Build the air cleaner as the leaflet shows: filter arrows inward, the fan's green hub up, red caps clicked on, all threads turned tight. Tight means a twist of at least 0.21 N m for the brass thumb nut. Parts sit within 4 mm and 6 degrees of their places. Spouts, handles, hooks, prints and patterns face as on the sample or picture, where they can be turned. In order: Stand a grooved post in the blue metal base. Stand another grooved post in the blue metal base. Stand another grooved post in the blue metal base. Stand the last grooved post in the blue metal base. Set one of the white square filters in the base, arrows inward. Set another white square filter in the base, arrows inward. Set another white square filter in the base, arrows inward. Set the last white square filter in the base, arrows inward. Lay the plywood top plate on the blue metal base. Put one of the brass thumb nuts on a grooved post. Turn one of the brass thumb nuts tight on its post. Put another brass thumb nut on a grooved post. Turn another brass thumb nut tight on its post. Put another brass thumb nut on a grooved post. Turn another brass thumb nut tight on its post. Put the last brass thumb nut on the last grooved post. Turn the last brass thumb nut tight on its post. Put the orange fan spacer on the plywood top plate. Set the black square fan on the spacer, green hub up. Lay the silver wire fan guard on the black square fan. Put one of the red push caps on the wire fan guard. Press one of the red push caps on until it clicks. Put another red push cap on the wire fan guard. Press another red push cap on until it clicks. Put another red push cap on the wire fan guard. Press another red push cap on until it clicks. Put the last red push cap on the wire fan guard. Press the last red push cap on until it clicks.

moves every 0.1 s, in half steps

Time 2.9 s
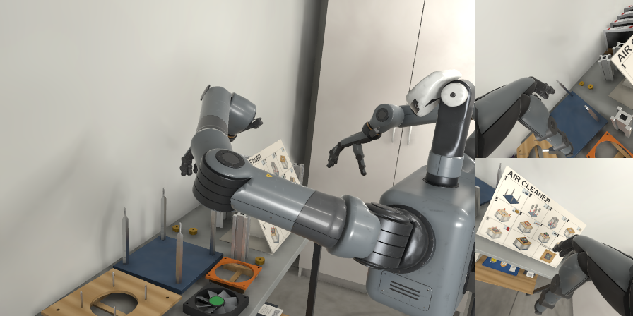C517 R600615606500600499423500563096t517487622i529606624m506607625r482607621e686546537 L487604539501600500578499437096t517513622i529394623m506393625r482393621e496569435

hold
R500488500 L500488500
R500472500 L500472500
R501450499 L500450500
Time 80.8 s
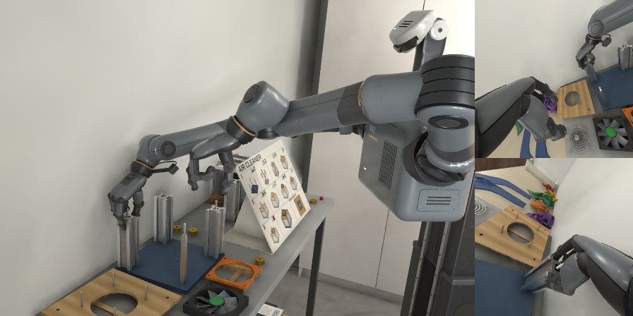C517 R434639532501600499434500425011t515527623i525564625m506545563r486543557e529575584 L489589475501600501599499490031t517487624i526421625m506457574r487460567e577522408

Rt509520494i498477491
hold
hold
hold
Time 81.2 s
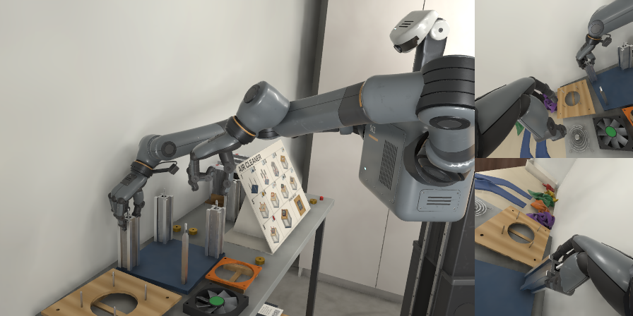C517 R434639532501600499434500425011t516527623i525564625m506545563r486543557e529575584 L489589475501600501599499490031t517487624i526421625m506457574r487460567e577522408

hold
Rt507516496i498481494
R506500498t502506499i499493498
Rt499500500i500501500
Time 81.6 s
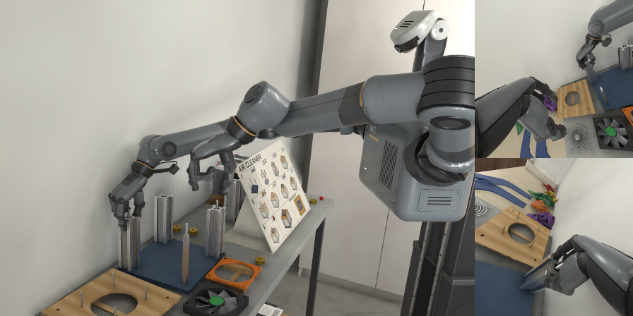C517 R434639531501600499434500425012t516526623i525564626m506545563r486543557e529575585 L490589475501600501599499490031t517487624i526421625m506457574r487460567e577522408

Rt499499500
Rt500498500i500501500 L502498500
Rt501497500i500501500
Rt501495500i500505500m500500501r500500501
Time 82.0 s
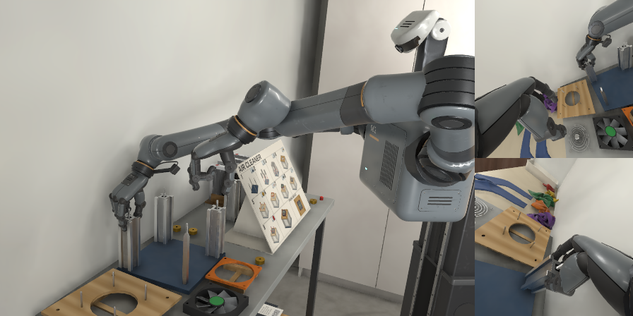C517 R435639531501600499434500425015t515525623i525567626m506545563r486543557e529575585 L490589475500600501599500490031t517487624i526421625m506457574r487460567e577522408

Rt501488500i501512499m500499505r500499505
Rt502485500i502513499m500500506
Rt501490500i501509499m500500506r500499505
Rt500498500i500503500m500500506r500499505
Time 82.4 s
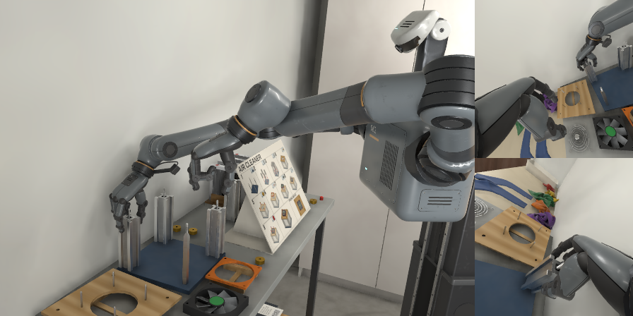C517 R435639531501600499434500425035t517511624i527579625m506545569r487542562e530575585 L490588475500600501599500490031t517487624i526421625m506457574r487460567e577522408

Rm500499505r500499504
Rt500503500m500499504r500499503
Rr500499502
Rm500500501
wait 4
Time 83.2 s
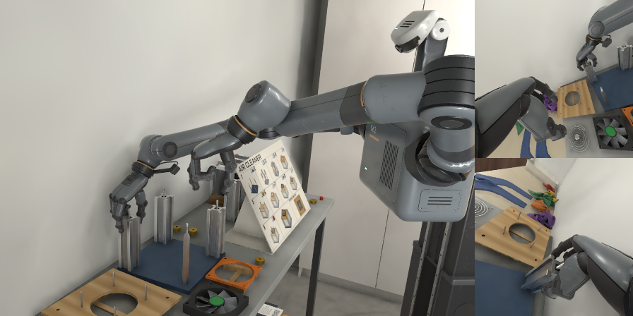C517 R435639531501600499434500425032t517513624i527579625m506544575r487540567e529575585 L490588475500600501599500490031t517487624i526421625m506457574r487460567e577522408

R498500500
hold
hold
hold
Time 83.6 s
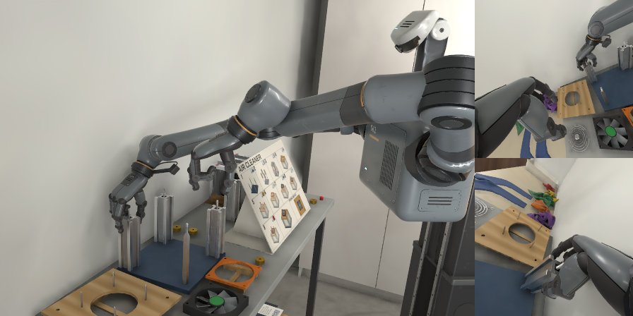C517 R434639531501600499434500425032t517513624i527579625m506544575r487540567e529575584 L490589475500600501599500490031t517487624i526421625m506457574r487460567e577522408

R500478500t500499500i500501500
R500456500
R500436500500498500500e500466514
R502428500500494500500e500462512
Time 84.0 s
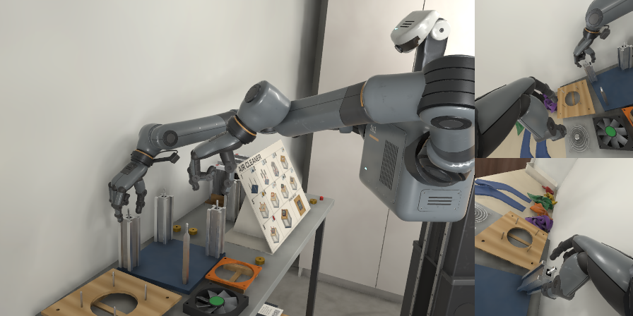C517 R434629531501600499435500424033t517513624i527580625m506544575r487540567e529571586 L490589475501600501599500490031t517487624i526421625m506457574r487460567e577522408

R504420502500482500500e498464502
R510422506500470498500
R530438522500466500500
R553462541500466500500
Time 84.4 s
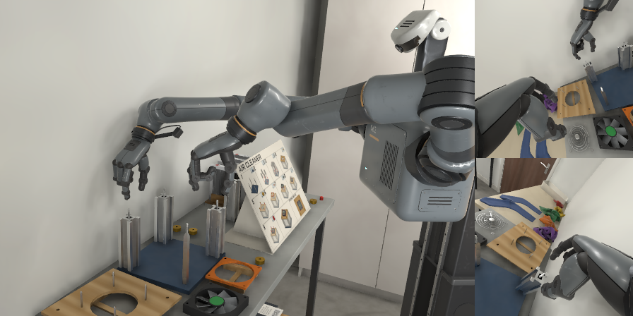C517 R439614534500600500453500412033t517513624i527580625m506544575r487540567e529564589 L490589475501600501599500490031t517487624i526421625m506457574r487460567e577522408

R573482559500466498500
R585494565500468498500e543496595
R589500567500470498500e551498593 L500498504
R589502567500470498500e555496585
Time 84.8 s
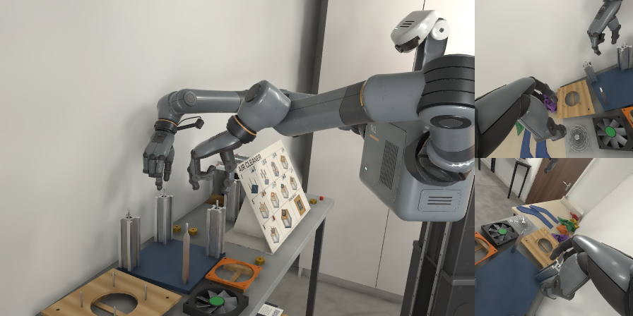C517 R457612549500600500475500403033t517513624i527580625m506544575r487540567e538564609 L490588476500600501599500490031t517487624i526421625m506457574r487460567e577522408

R589502563500470498500e555492575 L500500498
R587504563500468498500
R585502567500468498500
R583502573500468496500
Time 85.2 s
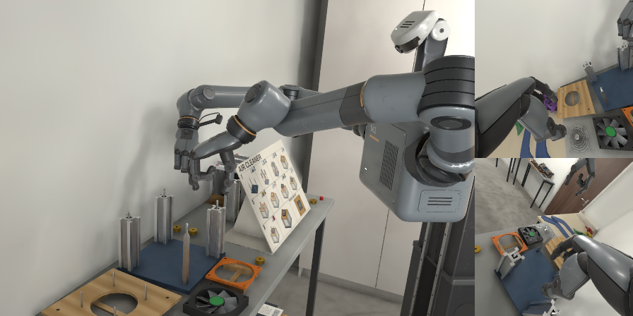C517 R475612563500600500498500400033t517513624i527580625m506544575r487540567e550562624 L490588475501600501599500490031t517487624i526421625m506457574r487460567e577522408

R577502581500468496500
R567502587500468498500
R557502591500470498500e544478529
R549504597500470498500
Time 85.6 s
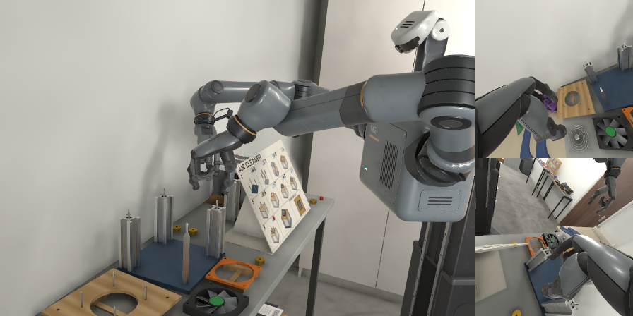C517 R489612582500600500522500402033t517513624i527580625m506544575r487540567e562558632 L490588475500600501599500490031t517487624i526421625m506457574r487460567e577522408

R543502601500470498500
R541504603502470498500
R541502603502470498500
R541502605502470498500
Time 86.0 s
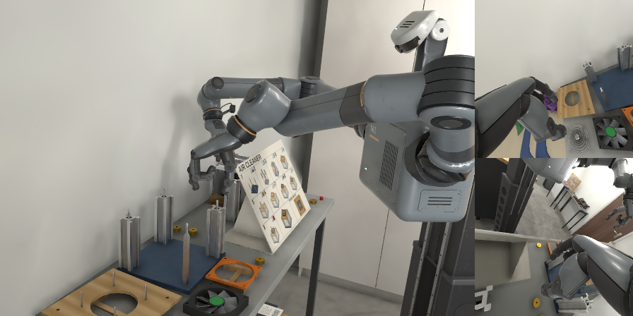C517 R498612604500600500543500410033t517513624i527580625m506544575r487540567e569556636 L490588475500600501599500490031t517487624i526421625m506457574r487460567e577522408

R539502603502468498500
R537506601502468498500
R533524588502468498500
R527544570502466498500
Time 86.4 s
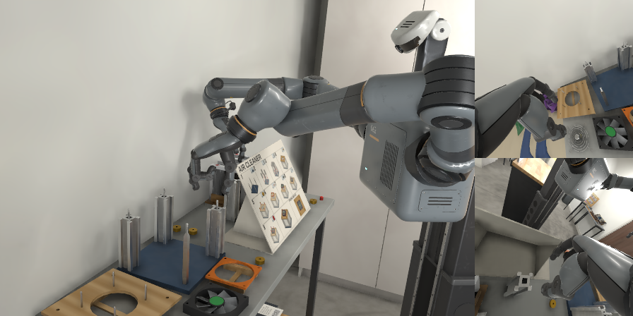C517 R505615624500600500564500423033t517513624i527580625m506544575r487540567e572556637 L490588475500600501599500490031t517487624i526421625m506457574r487460567e577522408

R515568540502466498500e486520496
R506580514502470498500
R500570502502480498500 L500502498
R500548500
